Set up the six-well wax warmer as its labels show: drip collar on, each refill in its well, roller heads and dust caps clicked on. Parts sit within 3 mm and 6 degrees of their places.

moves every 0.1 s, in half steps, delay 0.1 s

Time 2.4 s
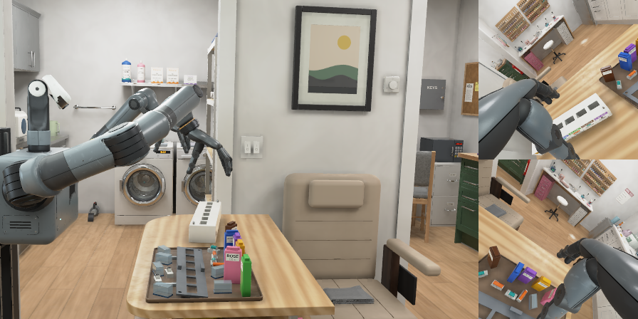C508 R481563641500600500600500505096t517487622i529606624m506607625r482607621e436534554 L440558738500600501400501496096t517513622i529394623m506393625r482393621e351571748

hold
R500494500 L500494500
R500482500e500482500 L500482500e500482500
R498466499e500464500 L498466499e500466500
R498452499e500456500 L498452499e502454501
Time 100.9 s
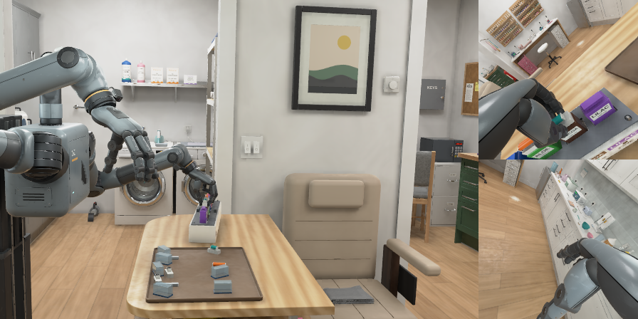C508 R447543510500600501586500449096t517487622i529606623m506607625r482607621e344525507 L473609741506600501400506503011t515470623i525442624m506442624r486457556e364592734

L499500502
L499496502
hold
hold
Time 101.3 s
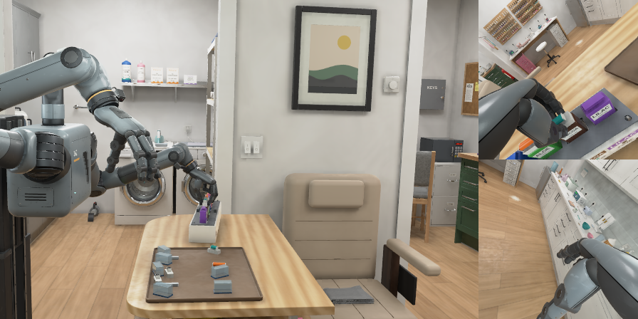C508 R448543511499600500586501449096t517487622i529606623m506607625r482607621e344525507 L473609741504600499400504503012t515470623i525441624m506442624r486457556e364592734

hold
hold
Lt505468487i499515494m500516492
L500500500t502487496i500506498m500506497
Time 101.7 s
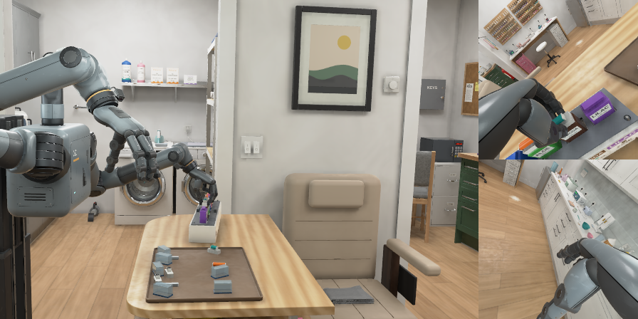C508 R448543511499600500586501449096t517487622i529606623m506607625r482607621e344525507 L473609741504600499400504503012t515470623i525441624m506442624r486457556e364592734

Lt500501500i500499500m500499500
L501496498t500501500i500499500m500499500
L500476494500498500500t500501500i500498500m500498500
L502456484500492500500t500501500i500498500m500498500
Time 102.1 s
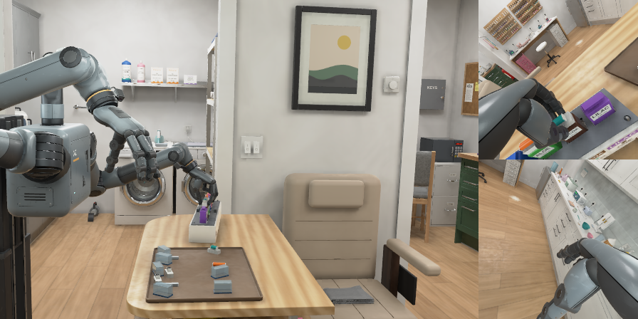C508 R448543511500600500586501449096t517487622i529606623m506607625r482607621e344525507 L473607740504600499400504502016t515472624i525439624m506440625r486457556e365591735

L509456450500476500500t500504500i500495500m500494500r500500501
L517470414499460502500t501505500i501493500m500492500r500501505
L521494392502450501500t501503500
L525516383502444501500t501501500r500501505
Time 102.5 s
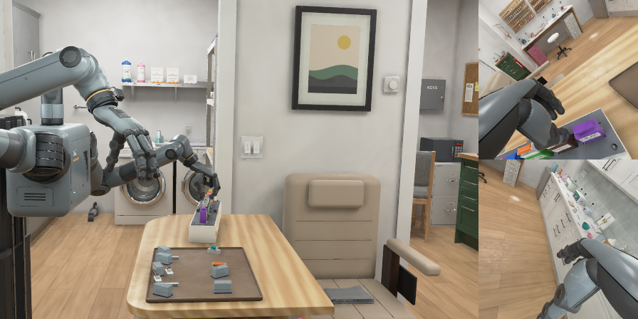C508 R448543511500600500586500449096t517487622i529606623m506607625r482607621e344525507 L476600724503600501403504476027t516476624i525433624m506432625r487458560e372592735

L526532381500442500500t501499500i500498500r500501505e579528469
L525540383501442498500r500501505e592536453
L522552384501444498500
L523564389501448498500
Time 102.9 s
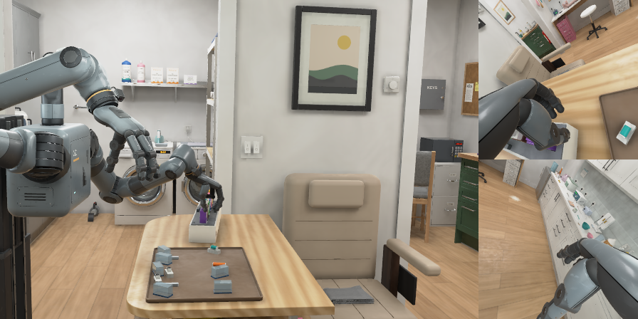C508 R448543511500600500586500449096t517487622i529606623m506607625r482607621e344525507 L482609698504600502422504437028t517476624i526431624m506431625r487459566e391599725

L518578406503458499500
L512586432502468501500
L507574462500482500500
L501556486498494499500
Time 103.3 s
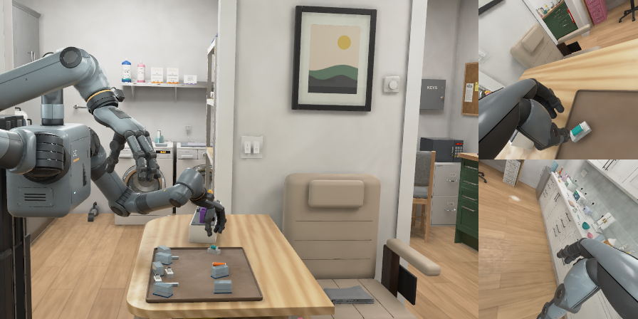C508 R448543510499600500586501449096t517487622i529606623m506607625r482607621e344525507 L485626682503600504441505420028t517476624i526431624m506431625r487459566e399606712

L499530497498498499500e493502502
hold
hold
L500500500
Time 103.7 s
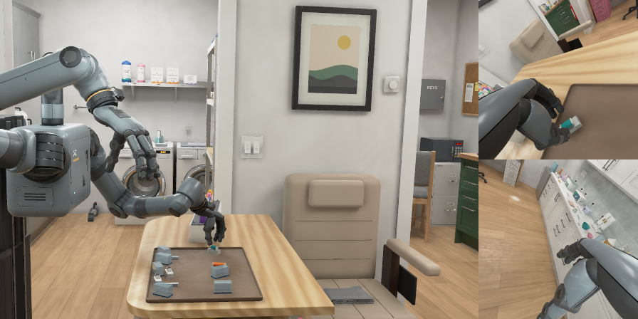C508 R448543511500600500586501449096t517487622i529606623m506607625r482607621e344525507 L485629681503600503441504419028t517476624i526431624m506431625r487459566e398606712

hold
hold
L499502502
L501502503
hold
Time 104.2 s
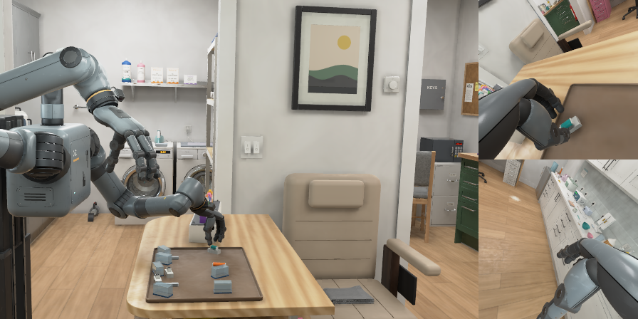C508 R448543511500600500586501449096t517487622i529606623m506607625r482607621e344525507 L485630682503600503441504419028t517476624i526431624m506431625r487459566e398606712

hold
hold
L500514500500502500500
L500530500
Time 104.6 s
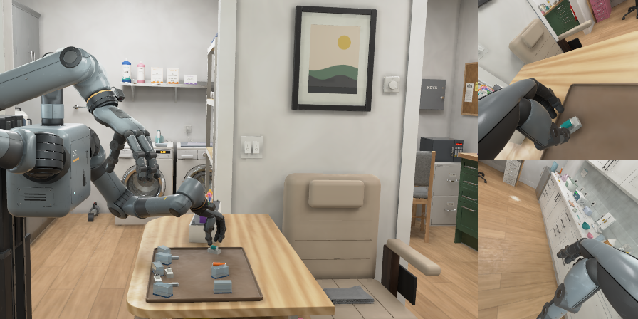C508 R448543511500600500586501449096t517487622i529606623m506607625r482607621e344525507 L485631682503600503441504420028t517476624i526431624m506431625r487459566e398606712

L500536500
L500532500
L498520499
L498506499
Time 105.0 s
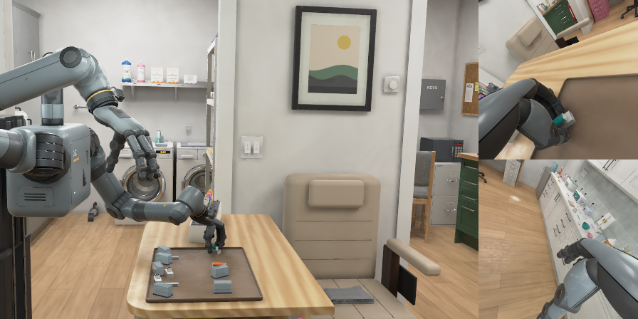C508 R448543511500600500586501449096t517487622i529606623m506607625r482607621e344525507 L485637682503600503441504420028t517475624i526431624m506431625r487459566e396607711

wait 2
Lt500498500i500502500m500503500
L500502500t500495500i500504500m500505500
Lm500505500
Lt500495500i500504500m500505500
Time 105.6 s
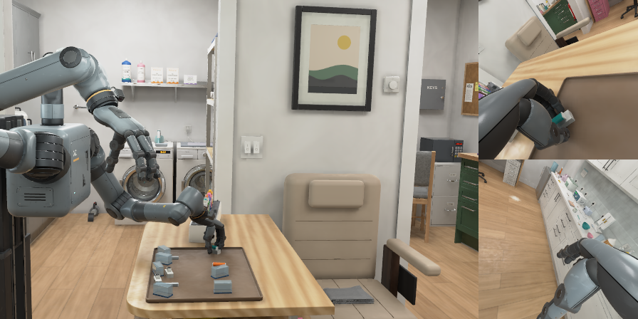C508 R448543511500600500586501449096t517487622i529606623m506607625r482607621e344525507 L485637681503600503440504420023t516474624i525433624m506435625r487459566e396607711

Lt500495500i500504500m500505500
Lt500495500i500504500m500505500
L501502503t500493500i500504501m500505500
L501498503t500498499i500504500m500501499
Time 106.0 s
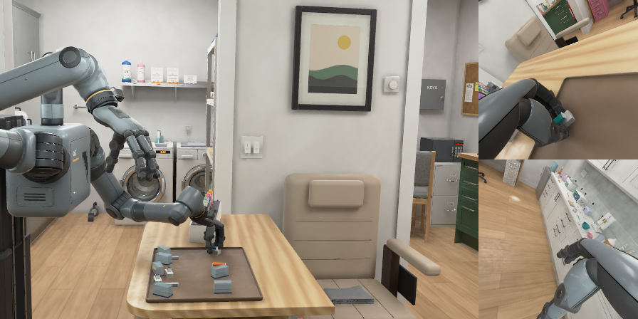C508 R447543511500600500586501449096t517487622i529606623m506607625r482607621e344525507 L485637681503600503440504420016t516472624i525438625m506440625r487459566e396607711

L501478503t501491497i500502499m500503498
L501452503500502500500t502482494i500506497m500507496r500500498
L498420510500504500500t503473491i499510496m500512495r500500497e516484513
L496398522500508500500t503473490i499512495m500513494e518476524
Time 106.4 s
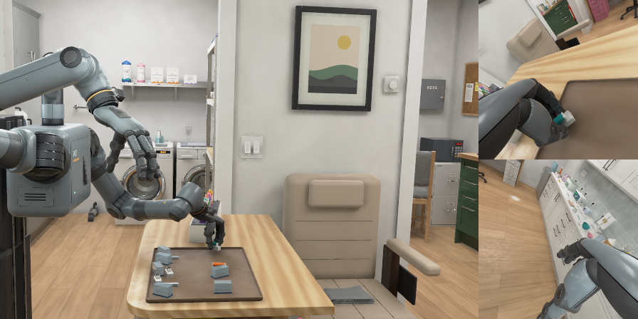C508 R448543511499600500586501449096t517487622i529606623m506607625r482607621e344525507 L485630682503600503440504420013t517469623i525438624m506440624r487459565e398606713

L495396552499516502500r500500497
L492406581499524502500r500500497
L487422603497530501500i499512496
L485440614498534499500r500500497
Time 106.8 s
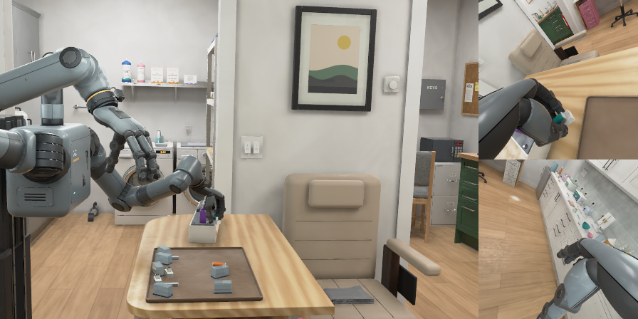C508 R448543510499600500586501449096t517487622i529606623m506607625r482607621e344525507 L483608696503600502429504430012t516468623i525438624m506440625r487459561e394599724

L484454621500536500500
L485464625500536500500
L487468626500536500500m500514494r500499498
L486468628500536500500
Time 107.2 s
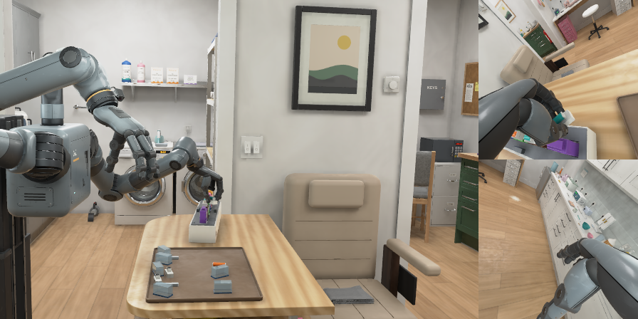C508 R448543511500600500586501449096t517487622i529606623m506607625r482607621e344525507 L480599723503600501413503452012t516468623i525438624m506440625r487459559e379593733

L484468627500538500500
L484470627501538498500r500499499
L484480627501538498500
L485492625500538500500
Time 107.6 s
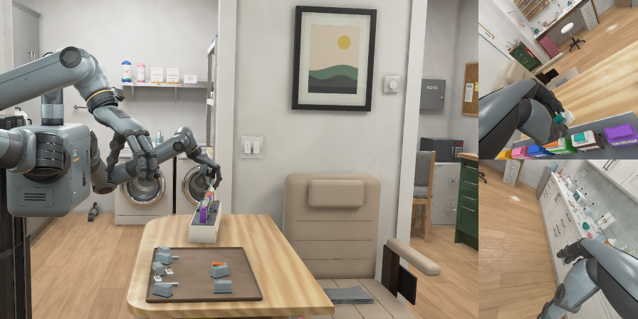C508 R448543511500600500586501449096t517487622i529606623m506607625r482607621e344525507 L477592751504600500402504478012t516468623i525438624m506440625r487458557e373587738

L487520613500534500500
L490544591501526498500
L494554553501516498500
L497548523
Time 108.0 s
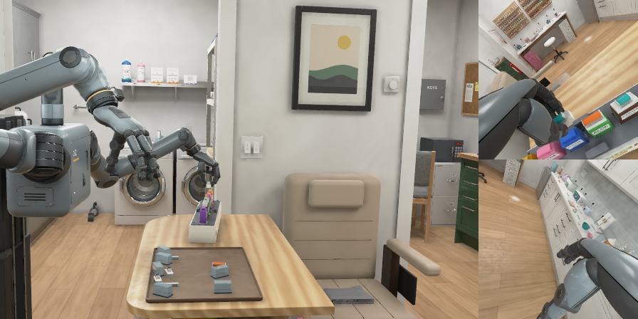C508 R448543511500600500586501449096t517487622i529606623m506607625r482607621e344525507 L474598774504600499400504501012t516468623i525438624m506440625r486457557e375584740

L499528504502502501500
L498508499
hold
L500500500
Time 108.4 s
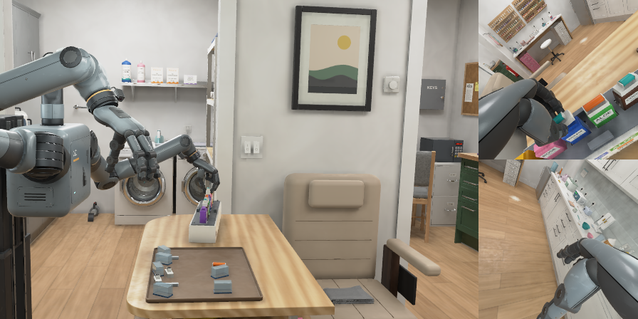C508 R448543511500600500586501449096t517487622i529606623m506607625r482607621e344525507 L474604775503600499400503503012t516468623i525438624m506440625r486457557e375585739

L500502500t504471488i499515495m500516492
L498506499503502499500t505464484i499518493m500519490
L497512501505504498500t505463482i498519492m500520489
L497514501
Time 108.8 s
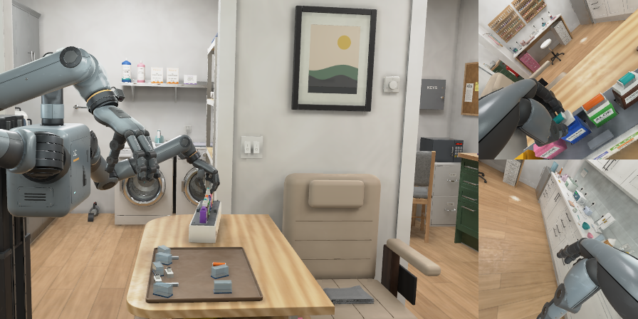C508 R448543511499600500586501449096t517487622i529606623m506607625r482607621e344525507 L473605775504600501400504504012t516468624i525439624m506440625r486457557e374586739

L498514499503502499500t506463482
L501520498
L501528498
L500540500
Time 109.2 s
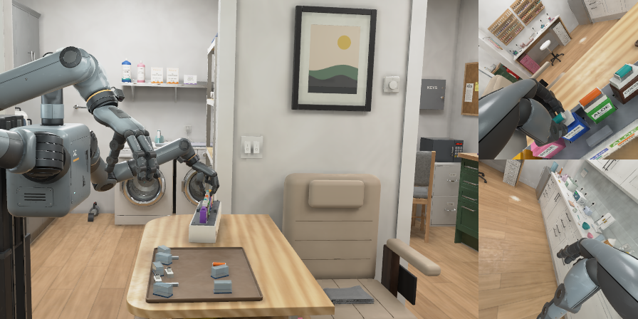C508 R447543511500600500586501449096t517487622i529606623m506607625r482607621e344525507 L473607775505600503400505505012t516468623i525439624m506440625r486457557e373587738

L499550502
L499546502t506462481i499517493m500519490
L499540504
L499518504
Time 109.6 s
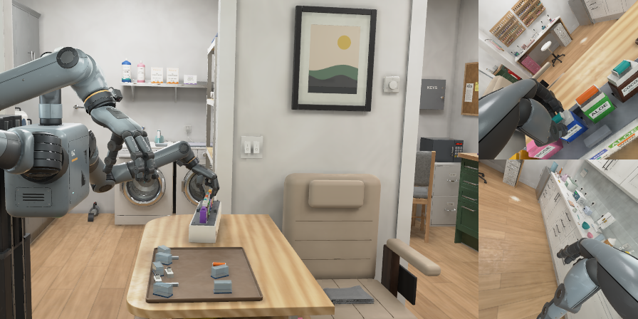C508 R447543510500600501586501449096t517487622i529606623m506607625r482607621e344525507 L473609775507600504400506505012t515468623i525440624m506441624r486457557e373588737

L499500504
L501498503
L499498502
hold
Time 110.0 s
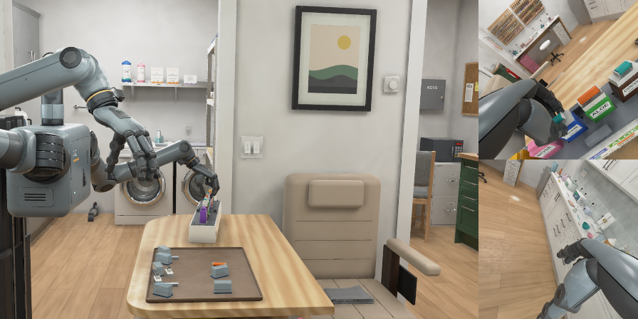C508 R448543511499600500586501449096t517487622i529606623m506607625r482607621e344525507 L474609775505600502400505505012t516468623i525439624m506440624r486457557e373587738

hold
hold
L500500500t503478492i499510497m500511495
L500502500t500498500i500501500m500501500
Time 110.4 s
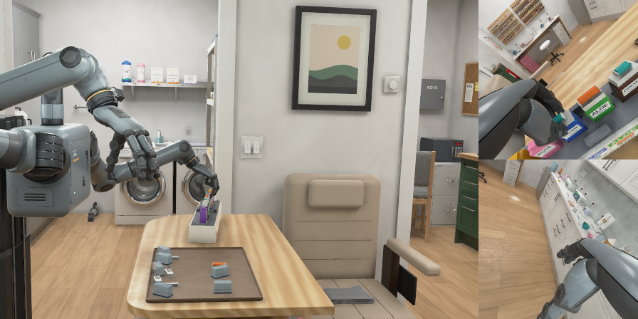C508 R448543511500600500586501449096t517487622i529606623m506607625r482607621e344525507 L473609775505600502400505505012t516468623i525439624m506440624r486457557e373587738

L500500500t500501500i500499500m500499500
L500496500t500501500i500499500m500499500
L500476500t500501499i500498499m500498499
L500452496t500502500i500498500m500498500
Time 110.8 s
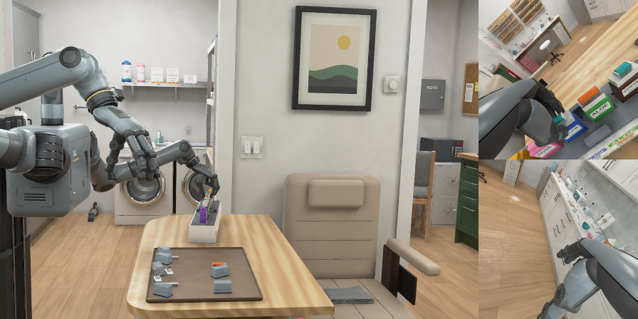C508 R448543511500600500586501449096t517487622i529606623m506607625r482607621e344525507 L473608775504600502400504505017t515471624i525437624m506438625r486457557e373587738

L504434469500506500500t500507500i501491500m500492500r500501503
L505430438500510500500t501508500i501490501m500491500r500502506
L510454405500516500500i501494501r500502507
L515488381497520501500m500496500r500501506e495508496
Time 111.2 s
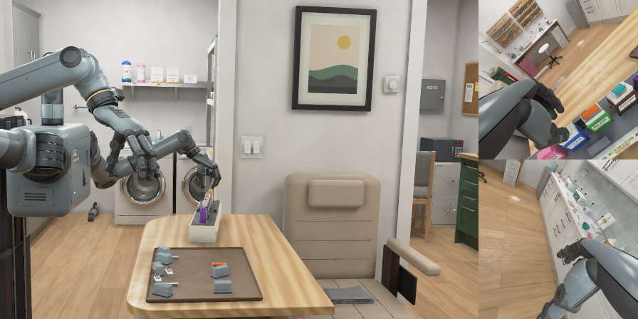C508 R448543511500600500586501449096t517487622i529606623m506607625r482607621e344525507 L474594766505600502401505510031t516477624i526429624m506430624r487459561e374584739

L517512371497522501500r500500504
L517522371499522502500
L516528373499522502500
L514530372498522499500r500500501
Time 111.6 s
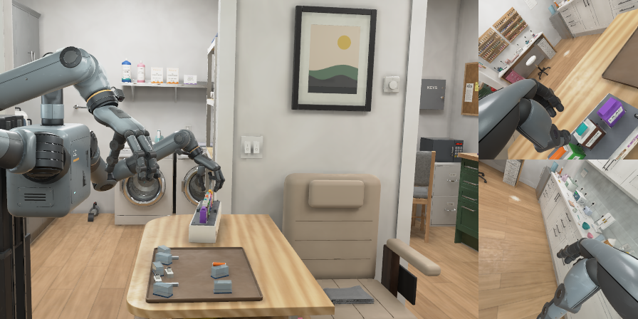C508 R448543511499600500586501449096t517487622i529606623m506607625r482607621e344525507 L478597738504600501404504527034t516479623i526428625m506428624r487460566e374588737

L514530372498522499500
L516530373497522501500
L516528373497522501500t500499500
L516528373498522499500
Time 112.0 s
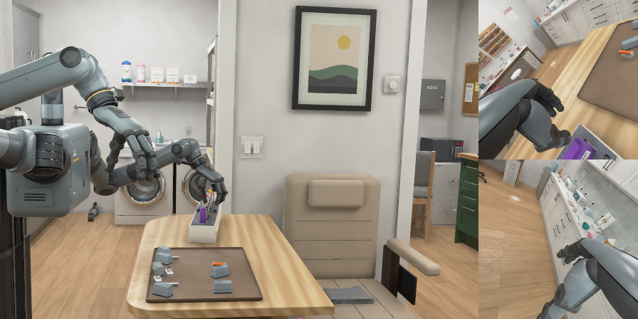C508 R448543511500600500586500449096t517487622i529606623m506607625r482607621e344525507 L481603709504600499410504543034t516479623i526428625m506428624r487460567e379591734

L515530375498522499500
L515528375498522499500e549522470
L516528373500522500500e553522463
L516530373500522500500
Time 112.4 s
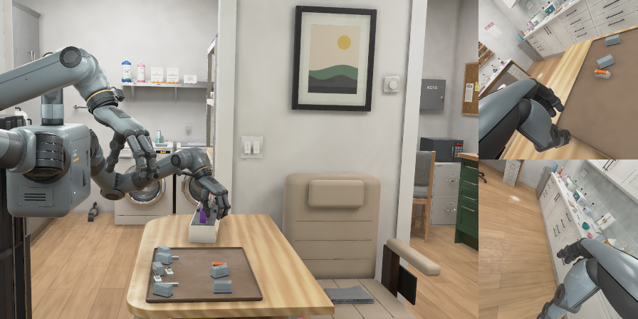C508 R448543511500600500586500449096t517487622i529606623m506607625r482607621e344525507 L485610681504600498418504557033t516478623i526428625m506428624r487460567e390596728

L516530373498522499500
L515528375498522499500
L515528375498522499500
L515532375497520501500
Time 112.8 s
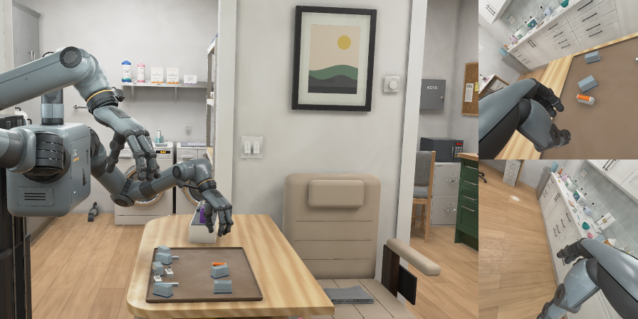C508 R448543511500600500586500449096t517487622i529606623m506607625r482607621e344524507 L488616652503600497429504570033t516478623i526428625m506428624r487460567e404599718

L514534383499520502500
L513536396498518499500
L510536426498512499500
L506530457498508499500
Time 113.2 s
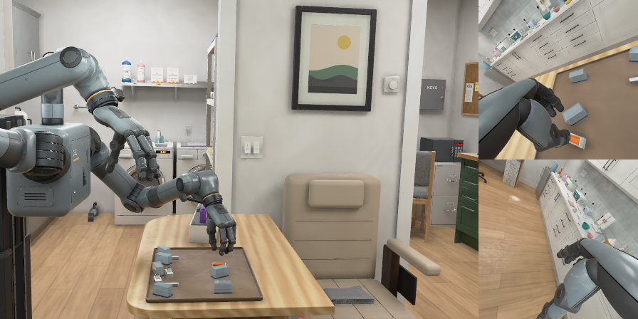C508 R448543510499600500586501449096t517487622i529606623m506607625r482607621e344524507 L491624627501600496440504580033t516478623i526428625m506428624r487460567e414600705

L503518482
hold
hold
hold
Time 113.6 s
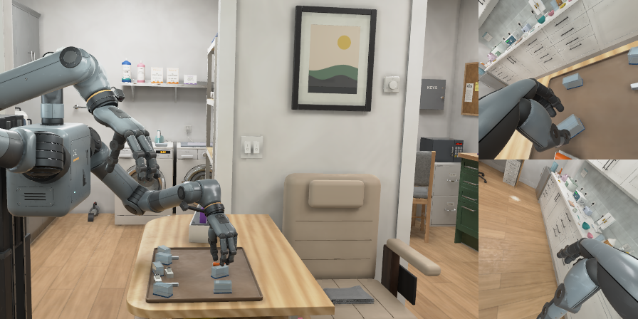C508 R448543511500600500586501449096t517487622i529606623m506607625r482607621e344524507 L492627623502600496442505581033t516478623i526428625m506428624r487460567e414601704

L499514502501498498500
L500530504
L500534504
L499530502
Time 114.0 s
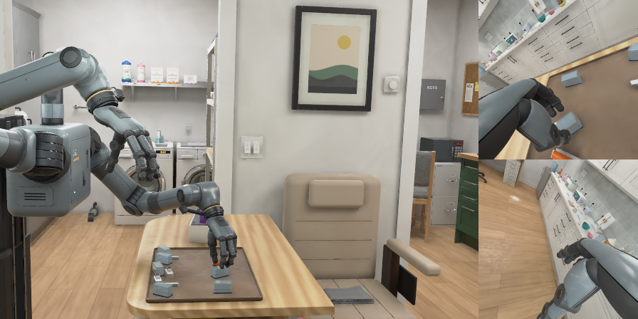C508 R448543511500600500586501449096t517487622i529606623m506607625r482607621e344524507 L492631624502600496441505581033t516478623i526428625m506428624r487460567e412602704

L500518500
L500506500
hold
hold
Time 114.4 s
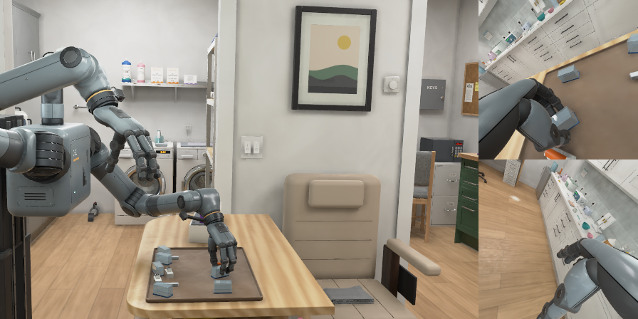C508 R448543511500600500586501449096t517487622i529606623m506607625r482607621e344524507 L492634624503600496441505581033t516478623i526428625m506428624r487460567e412603704

Lt500496500i499506499m500505500
L500502500
Lt500496500i499506500
L500498500t500496500i500504500m500505500
L500498500i500504500
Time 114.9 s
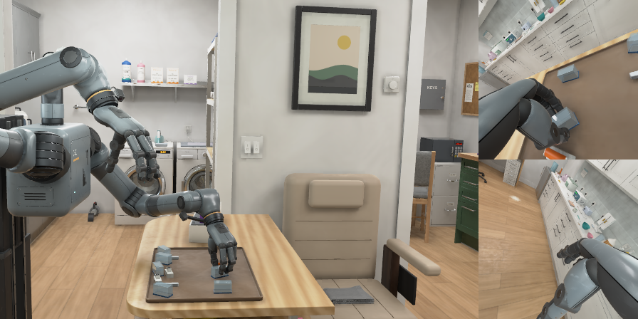C508 R448543511500600500586501449096t517487622i529606623m506607625r482607621e344524507 L492634624502600496441505581023t517474623i525435625m506433624r487460567e412603704

Lt500499500i500505500m500505500
Lt501496499i500502499m500501499
L500496500t502486496i500505498m500505497r500500498
L499480497t503476493i499509497m500509496r500500497
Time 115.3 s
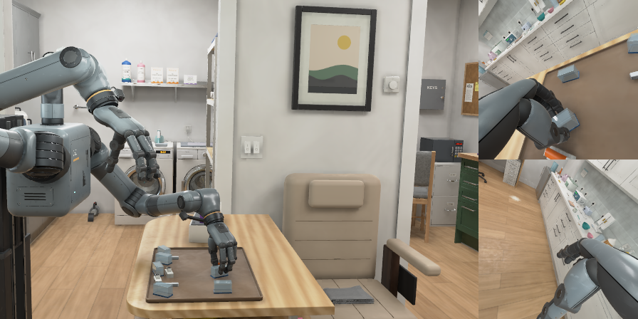C508 R448543511500600500586501449096t517487622i529606623m506607625r482607621e344524507 L492634624503600496441505581020t517473623i525436624m506436624r487460566e412602704

L500462489t503475492i499512497m500511496
L503460465500498500500t502476492i499513496r500500497
L508468443m500512496r500500497
L507494449r500500497
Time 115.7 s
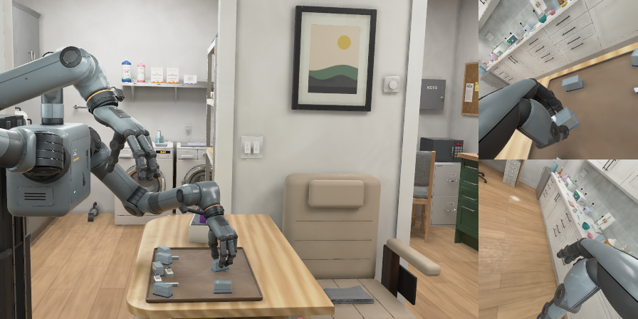C508 R448543511500600500586500449096t517487622i529606623m506607625r482607621e344524507 L492626617502600496441505580018t517471623i525437625m506436624r487459562e416601699

L504516469m500512495r500500497
L501518487
L499506497498500499500t503476492r500499497
L499500502
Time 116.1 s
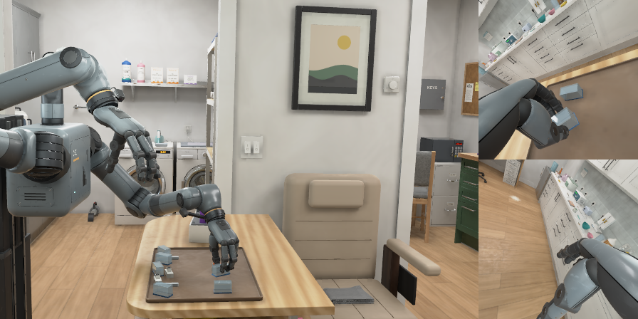C508 R448543511500600500586501449096t517487622i529606623m506607625r482607621e344524507 L493629612502600496441505580018t517471623i525437625m506436624r487459559e417601696

hold
L500502500r500499498
L500514500
L499526502499500497500
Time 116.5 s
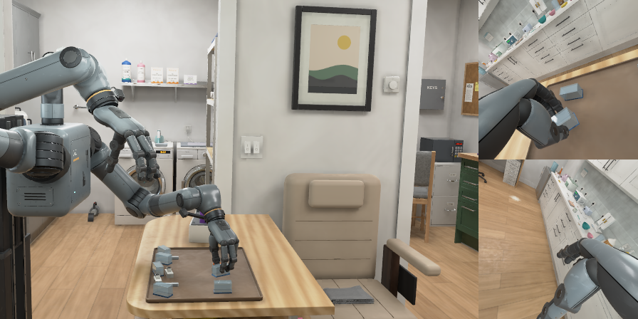C508 R448543511500600500586501449096t517487622i529606623m506607625r482607621e344524507 L493630613502600495441505580018t517471623i525437625m506436624r487458557e417602696

L499528502
L499524502
L498512499
hold
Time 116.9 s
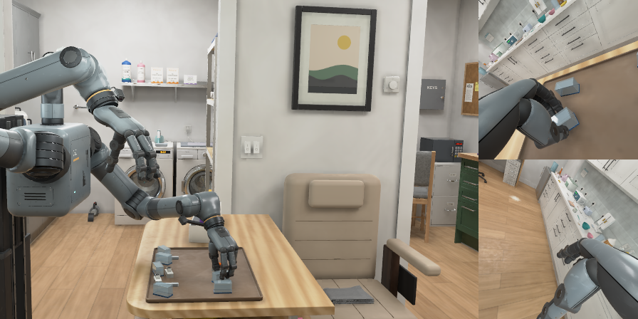C508 R448543511500600500586501449096t517487622i529606623m506607625r482607621e344524507 L493634613504600495441507580018t516471623i525437624m506436624r486458556e415603696

hold
Lt502481494i499510497m500509497
L500502500t501494498i500503499m500503499
Lt500501500i500499500m500499500
L500504500t500501500i500499500m500499500
Lt500501500i500498500m500498500
L498502499t500502500i500498500m500498500
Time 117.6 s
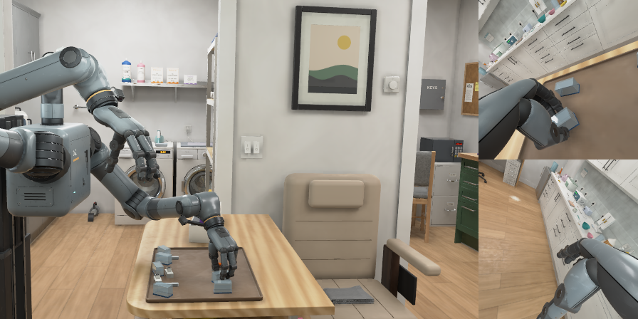C508 R448543511500600500586501449096t517487622i529606623m506607625r482607621e344524507 L493635613504600495441506580022t516474623i525435625m506434625r486458556e415603696

Lt500505500i501493500m500494500r500501502
L500500500t500511500i501489500m500489500r500501505
Lt500508500r500500506
L500494500r500501506
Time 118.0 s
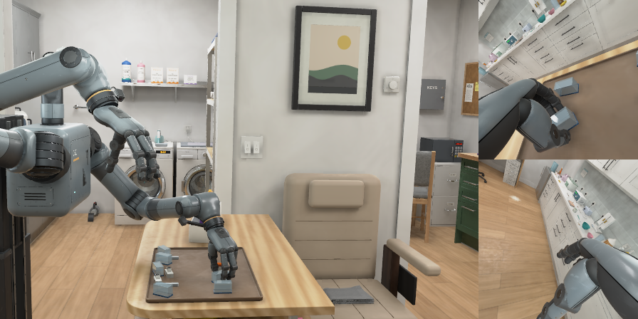C508 R448543511500600500586501449096t517487622i529606623m506607625r482607621e344524507 L493635613504600495441506580041t516482623i526425625m506425625r487459561e415603696

L500474500r500501505
L500456500r500501504
L500448500
L500450500
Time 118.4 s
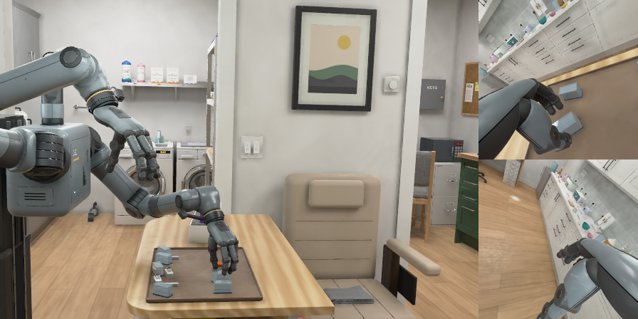C508 R448543511500600500586501449096t517487622i529606623m506607625r482607621e344524507 L493627613504600495441506580044t516483623i526423625m506423625r487460566e417601697

L500468500
hold
hold
L500482506500506500500t501497500i500503500m500503500
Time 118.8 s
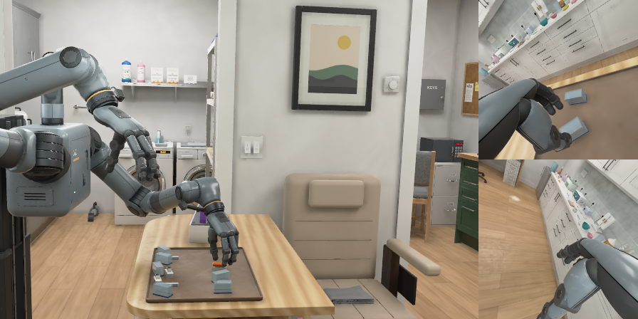C508 R448543511500600500586501449096t517487622i529606623m506607625r482607621e344524507 L493623613504600495441506580044t516483623i526423625m506423625r487460566e418600697

L500468517499516502500t501495500i500505500m500505500
L497476535499532502500m500505500
L495494552501544503500t500496500i500505500m500505500
L495506562499552502500t500497500m500504500
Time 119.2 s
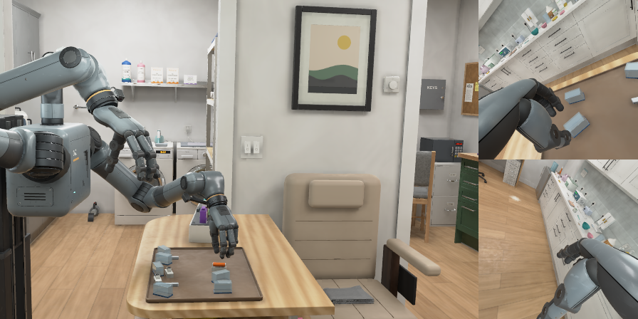C508 R448543511500600500586501449096t517487622i529606623m506607625r482607621e344524507 L492619620502600495460505591034t517479623i526428625m506428625r487460566e420596703

L496514565499556502500t500497500
L495520561499554502500t500495499i500503499m500503499
L496526554499550502500t500499500i500501500m500501500
L498530542499536502500t500496499i500503499m500503499
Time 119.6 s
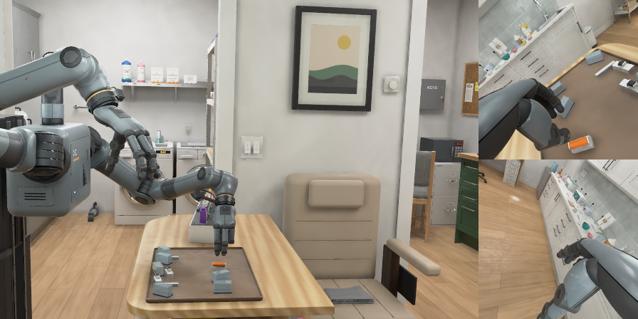C508 R448543511500600500586501449096t517487622i529606623m506607625r482607621e344524507 L491624633499600495499505600026t517475623i525432624m506432624r487460566e422591708

L499530525499522502500t501488497i500506499m500506498r500500497
L497520512502512501500t500501501i500499501m500499501r500500501
Li500497501m500497501r500500501
hold
